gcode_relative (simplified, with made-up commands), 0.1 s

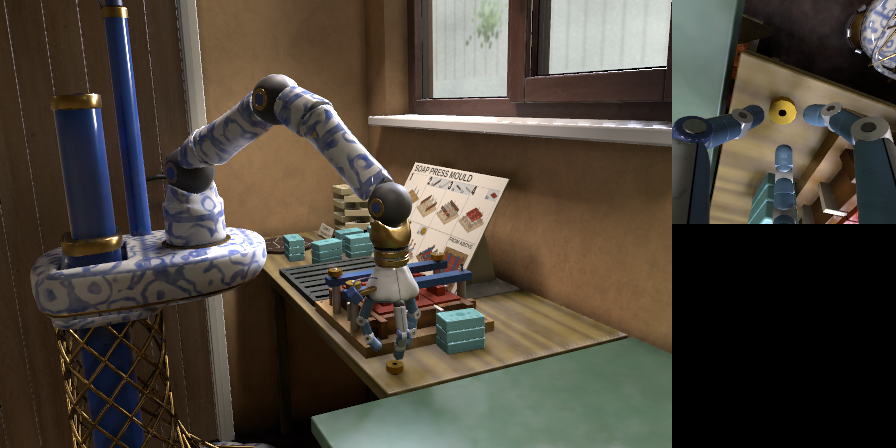R 324 -512 36, 0 0 -100, 17 99 0, 42, tips 0 -29 146, 25 14 146, -25 14 146. Base. Camera -92 -1375 468, 34 92 -21, 93 -35 -4

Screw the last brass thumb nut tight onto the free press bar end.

G91 G1 X0.0 Y-0.1 Z-3.2 A0.0 B0.0 C0.0 S41.6
